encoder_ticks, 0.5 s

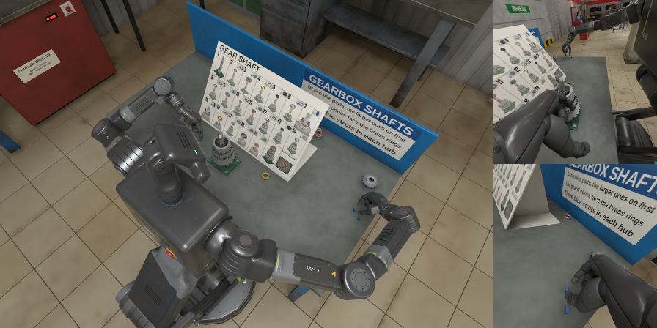R joints 64 61 -64 58 118 -67 -43, 525 -424 827, -19 29 -94, 84 55 0, 9, tips 15 30 125, 15 63 125, 6 43 74, -10 40 66, -21 39 60. L joints 13 62 7 121 114 -94 -11, 283 262 955, -43 -26 -87, -50 87 -1, 46, tips 15 -5 124, 15 -89 125, 6 -44 74, -10 -40 66, -22 -39 59. Torso joints 253. Base. Camera -97 -366 1924, 38 33 -86, 65 -76 -1
2778,2743,1323,2709,3395,1290,1557,9,15,30,125,15,63,125,6,43,74,-10,40,66,-21,39,60,2193,2750,2131,3419,3346,983,1918,46,15,-5,124,15,-89,125,6,-44,74,-10,-40,66,-22,-39,59,253,0,0,2048

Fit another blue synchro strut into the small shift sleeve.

2757,2724,1300,2698,3411,1328,1534,9,15,30,125,15,64,126,6,43,74,-10,41,66,-21,39,60,2191,2749,2130,3418,3343,984,1916,46,15,-5,124,15,-89,125,6,-44,74,-10,-41,66,-22,-39,59,255,0,0,2048
